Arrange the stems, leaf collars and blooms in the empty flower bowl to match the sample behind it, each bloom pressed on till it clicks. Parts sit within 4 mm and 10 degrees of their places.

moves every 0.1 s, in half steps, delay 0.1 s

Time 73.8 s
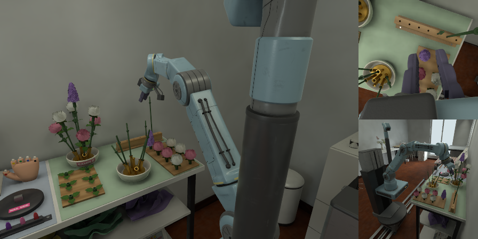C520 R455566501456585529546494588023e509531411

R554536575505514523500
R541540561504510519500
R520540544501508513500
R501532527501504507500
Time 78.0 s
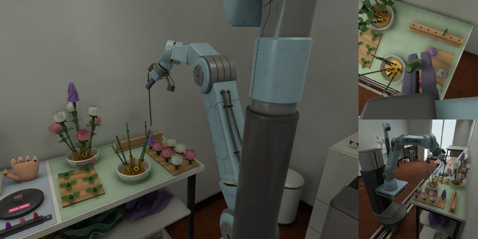C520 R463547486439574528542500591004e524518396

R479500393500488500500
R475514400500490500500
R469526400500488500500
R465540410500488500500
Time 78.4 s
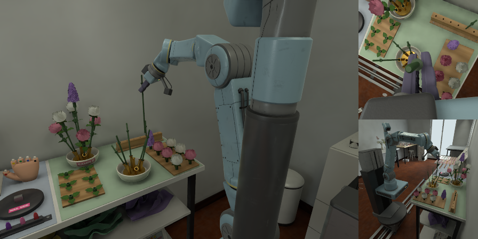C520 R459546463437574523534500594004e530511379

R466550420500488503500
R471552442499490501500
R481548465500494500500
R491540484500496500500
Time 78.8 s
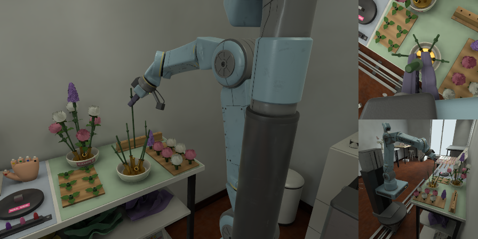C520 R452556446435574518526500597004e533509371

R499526496
R500516500
hold
R500500500
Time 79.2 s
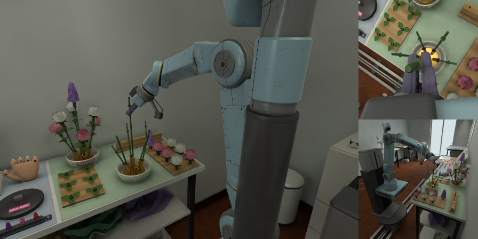C520 R451563444434574516524500597004e532509371

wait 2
R500502500
R499506501
R499512501
R500516500
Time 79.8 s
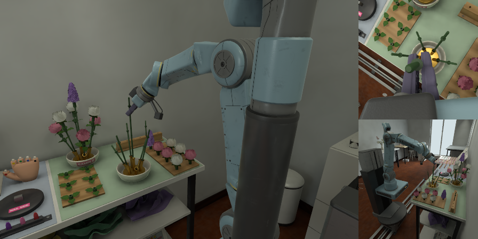C520 R451563444434574516524500597004e532509372

R500518500
R500516500
R500510500
hold
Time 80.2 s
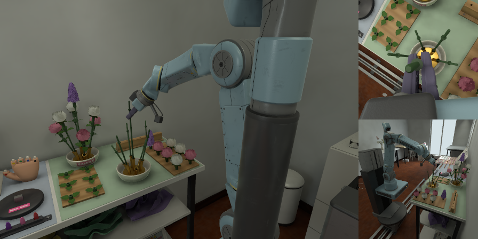C520 R451567444434574516524500597004e532509372

hold
R500516500
R500532500
R500538500
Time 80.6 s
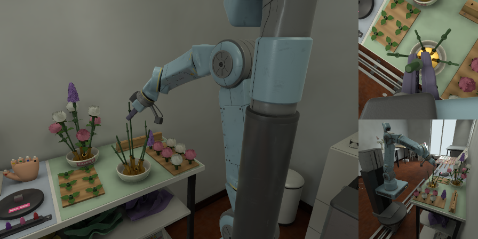C520 R451569444434574516524500597004e531510373

R500536500
R500528500
R500522500
R500514500
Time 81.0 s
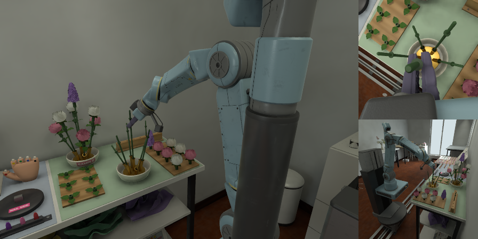C520 R451576444434574516524500597005e530510375

R501510501
R500506500
R500504500500500500517
hold
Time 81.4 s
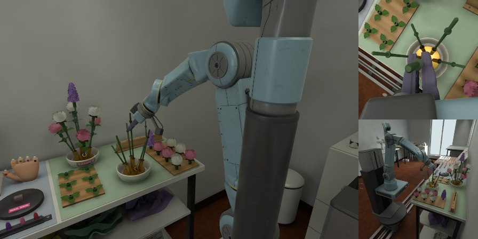C520 R451579444434574516524500597005e530510375

hold
hold
hold
hold
R507494493
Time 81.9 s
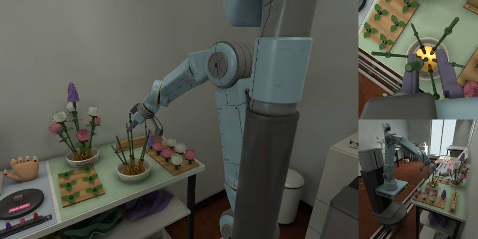C520 R451579444434574516524500597023e530510376

R516486488
R527476488
R533472491
R530480505500500497500
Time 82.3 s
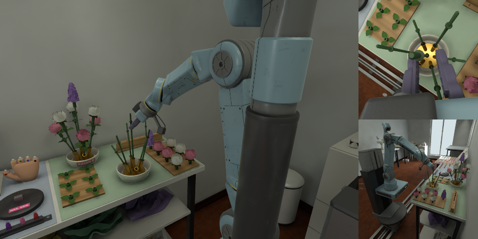C520 R453577442434574516524500597023e532509372

R520494525500500494500
R512510554499500493500
R513516578497500494500
R513522595497500494500
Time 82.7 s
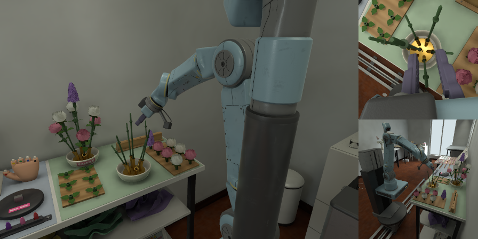C520 R459574448437576516524499597023e532510374

R512524601499500493500
R508526602499500493500e463534581
R509528604499500496500e465540582
R507528601499500496500
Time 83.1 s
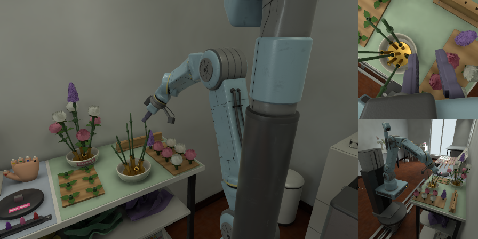C520 R462579469441579515524500597023e525516391

R508528602
R504530601500500497500
R502532602
R498532600
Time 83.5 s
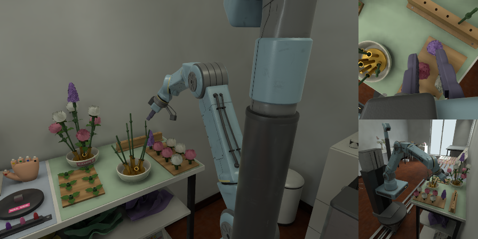C520 R463586492443581514524500597023e520527410

R496534595500500500500
R489534570
R483534552
R481524526501502499500
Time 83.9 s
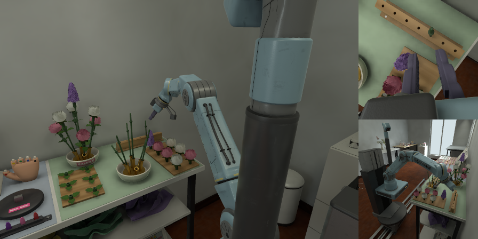C520 R462593511443581513524500597023e516543427

R483518511
R489508502
hold
hold
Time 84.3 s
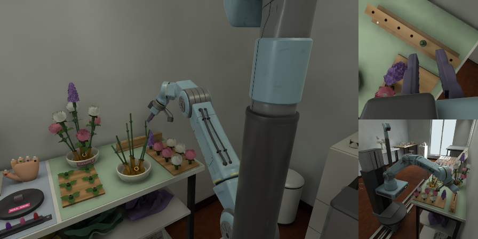C520 R459597515444582514524500597023e513548431

hold
R490512501
R480522505
R477524508
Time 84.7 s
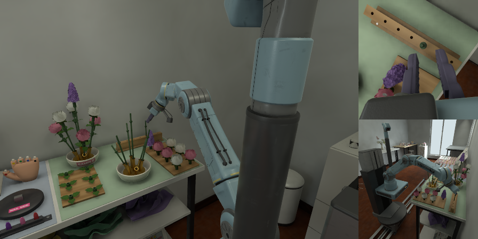C520 R457599515444582514524500597023e513549431

R483518508
R488512508
R493508507
R496506504
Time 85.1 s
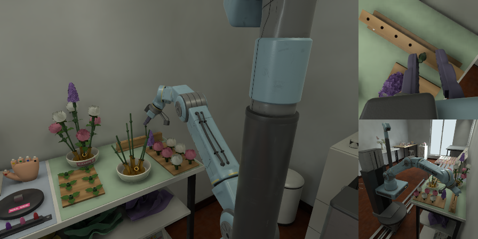C520 R454602517444582514524500597023e510553433

R497506503
R497502503
hold
hold
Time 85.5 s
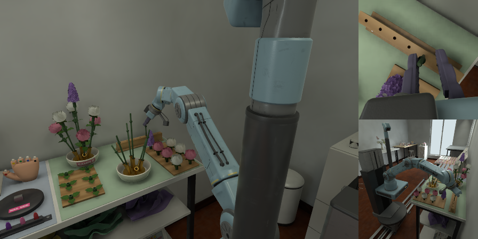C520 R453603518444582514524500597023e510555434

R501500499500500500477
hold
hold
hold
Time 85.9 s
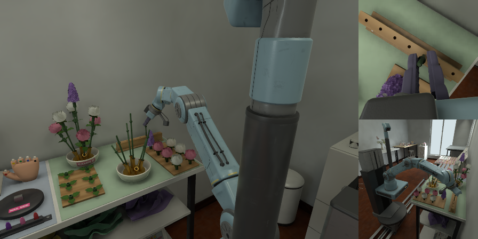C520 R453603518444582514524500597012e510555434

hold
hold
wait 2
R500480500
R500460500
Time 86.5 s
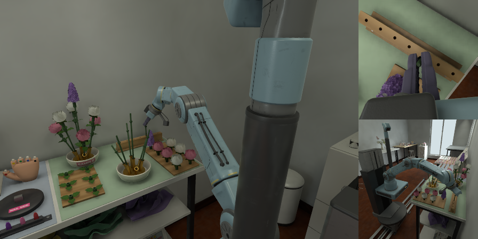C520 R453603518444582514524500597005e510555434

R500442500
R501438499500498500500
R513448488503490500500
R528458477506482497500
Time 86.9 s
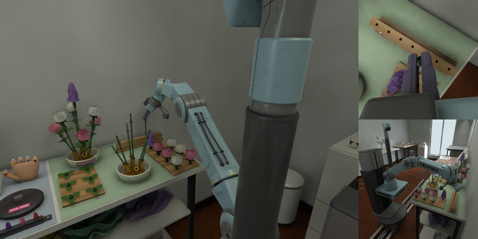C520 R453592517444582514524500597005e510554434

R544464456509476495500
R556468440511472495500
R560468427511472495500e542414433
R556474423511472495500e538424432
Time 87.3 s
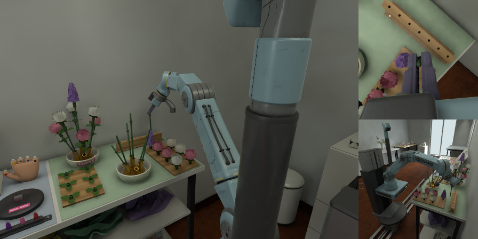C520 R460585510444582511510494599005e517541426

R551478417510472496500
R547482412510472496500
R538484406510472496500
R534484405510472496500
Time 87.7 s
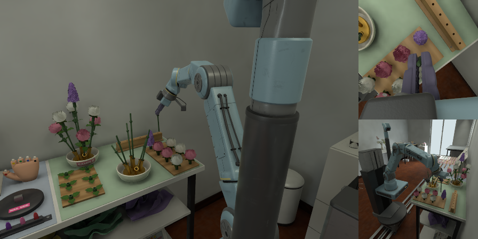C520 R473579491445583506486484598005e526526410

R527488403509472497500
R520492402509472497500
R510494400510472496500
R503496401509472497500
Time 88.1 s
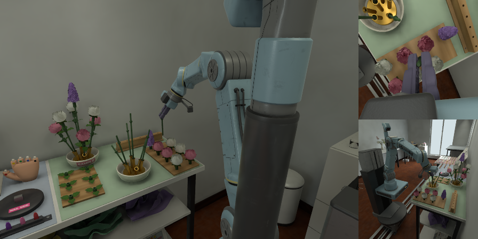C520 R480576469446584502466476591005e533515393

R493500399510470499500
R486504401510470499500
R478508403510472499500
R472512406510470499500
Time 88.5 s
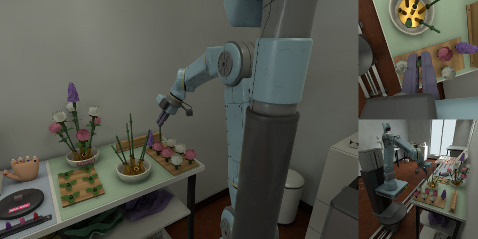C520 R479576447447585497447470579005e537510377

R463520411510470499500
R456526424508470500500
R452534438510470502500
R455542455510472502500
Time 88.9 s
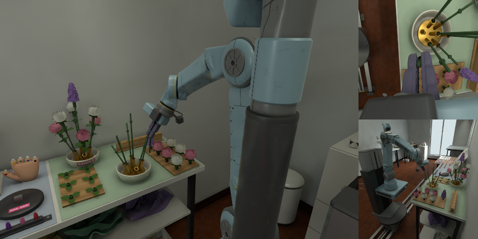C520 R471580428449586492430465562005e537508367

R464546479507480502500
R475546499503488500500
R486536508501494501500
R494524508
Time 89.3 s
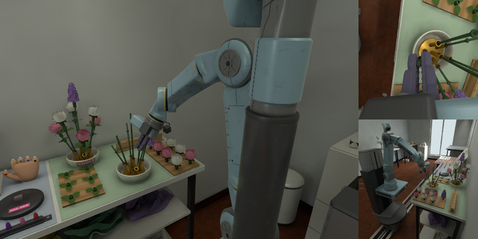C520 R463590422450586488422461549005e534509372

R500512506
hold
R500500500
hold
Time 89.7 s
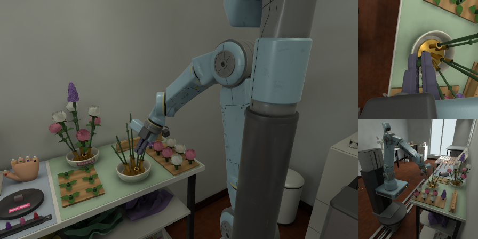C520 R462593423450586488422461548005e533510375

hold
R499502501
R498506504
R498512504
R497514506
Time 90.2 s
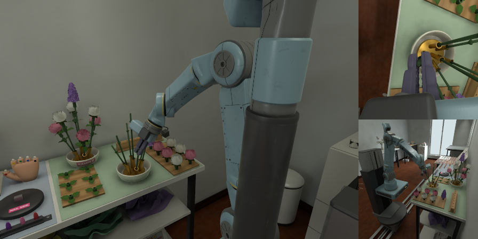C520 R462594424450586488422461548005e533510375

R496514507
R497514506
R500508503501500499500
hold
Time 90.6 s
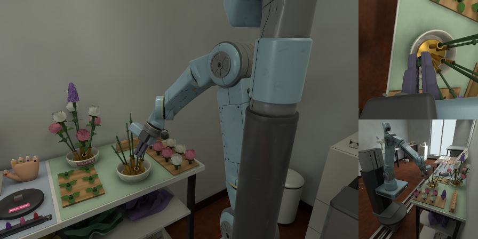C520 R461597425450586488422461548005e531511378

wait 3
R501500501
hold
hold
R498510507
R497520511
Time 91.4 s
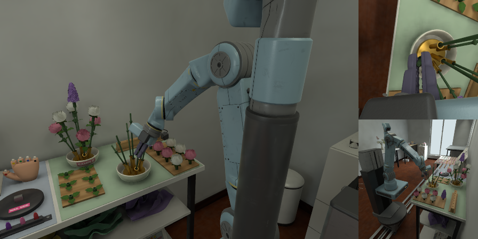C520 R461598425450586488421461548005e531511378

R497522511
R498516507
R497510506
R498508504
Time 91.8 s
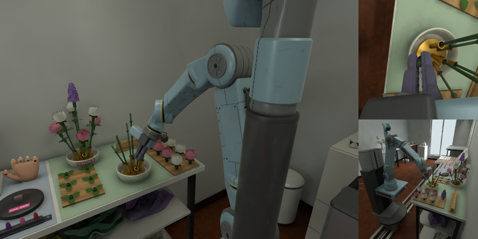C520 R460601427450586488421461548005e530512382

R500506503
R500504503500500500517
hold
hold
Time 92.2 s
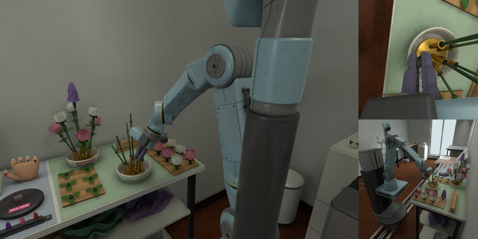C520 R460602427450586488421461548005e529512383

hold
hold
hold
R508494500
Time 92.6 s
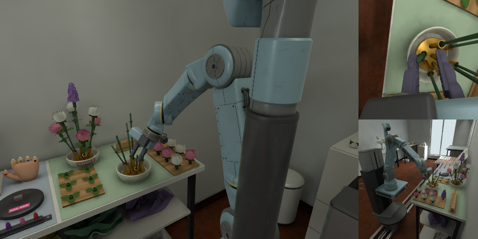C520 R460603428450586488421461548023e529512383

R517486501
R524474505
R524466508
R518470502499504499500
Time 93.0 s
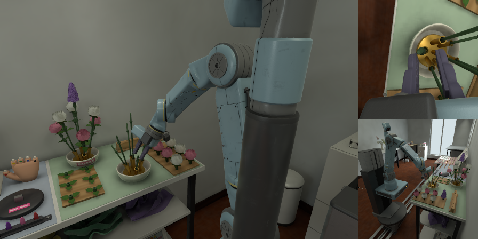C520 R463601428450586488421461548023e531511381

R510480488496508496500
R498486460492516491500
R488486437490522490505
R476488424492524488500
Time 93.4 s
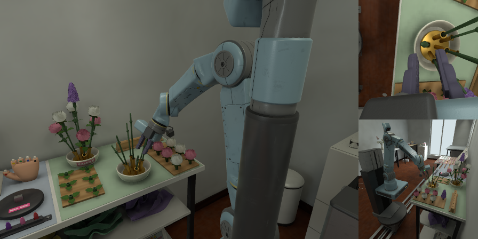C520 R466595427451587489423464552023e533510375

R466494420491526487500
R454502419491528487500
R447506426491528487500
R437514439489528488500
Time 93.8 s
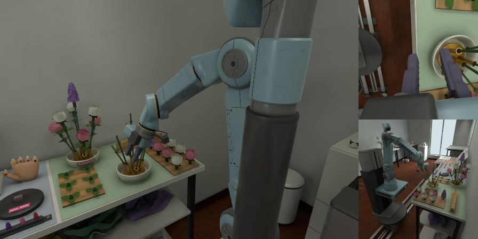C520 R459593408458590491433476570028e534508365

R429520448490528490500
R423526459492530488500
R420532471493530487500
R416538483493528490500
